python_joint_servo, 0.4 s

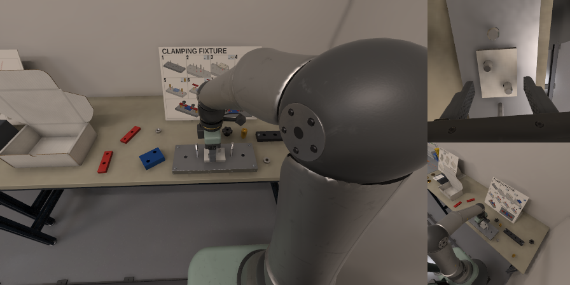R joints -39 7 -19 119 3 54 106, 411 139 58, 0 0 -100, -100 -3 0, 68. Torso joints 418. Camera 11 147 547, 66 -2 -75, -4 -100 0
arm.servo_j([-0.672, 0.123, -0.336, 2.080, 0.052, 0.944, 1.851])
arm.gripper.move(0.068)
torso.move(0.418)

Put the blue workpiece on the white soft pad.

arm.servo_j([-0.747, 0.178, -0.243, 1.927, 0.056, 1.046, 1.820])
arm.gripper.move(0.074)
